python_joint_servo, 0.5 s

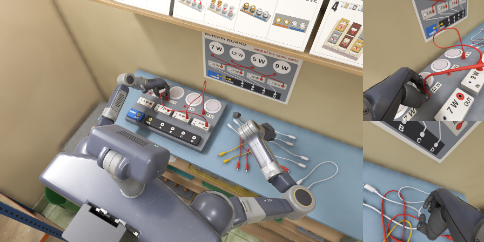R joints 44 72 -90 92 37 -80 77, 571 -222 54, 0 1 -100, 90 -44 -1, 6, tips 17 32 107, 18 62 108, 7 44 74, -10 40 66, -22 40 59. L joints 54 52 -51 68 75 -70 -25, 596 295 65, 2 -34 -94, -92 37 -15, 4, tips 15 -35 125, 24 -55 126, 6 -54 125, -10 -44 56, -22 -42 51. Torso joints 525. Base. Camera -107 -304 1202, 44 33 -83, 48 -87 -9
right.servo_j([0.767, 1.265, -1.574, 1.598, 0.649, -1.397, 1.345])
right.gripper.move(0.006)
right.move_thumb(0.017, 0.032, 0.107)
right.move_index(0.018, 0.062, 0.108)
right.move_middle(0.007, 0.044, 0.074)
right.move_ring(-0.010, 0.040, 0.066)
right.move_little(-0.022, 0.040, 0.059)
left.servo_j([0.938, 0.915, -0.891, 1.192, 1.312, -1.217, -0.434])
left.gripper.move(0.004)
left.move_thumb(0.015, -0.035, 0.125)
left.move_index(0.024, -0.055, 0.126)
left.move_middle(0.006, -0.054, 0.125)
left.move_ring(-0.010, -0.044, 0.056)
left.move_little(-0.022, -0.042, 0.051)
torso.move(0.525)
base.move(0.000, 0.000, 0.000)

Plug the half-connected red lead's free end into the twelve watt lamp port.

right.servo_j([0.765, 1.265, -1.574, 1.594, 0.650, -1.396, 1.344])
right.move_ring(-0.009, 0.040, 0.066)
right.move_little(-0.021, 0.040, 0.059)
left.servo_j([0.933, 0.911, -0.891, 1.177, 1.312, -1.211, -0.446])
left.gripper.move(0.000)
left.move_thumb(0.017, -0.049, 0.121)
left.move_index(0.022, -0.045, 0.122)
left.move_middle(0.006, -0.049, 0.122)
left.move_ring(-0.010, -0.044, 0.055)
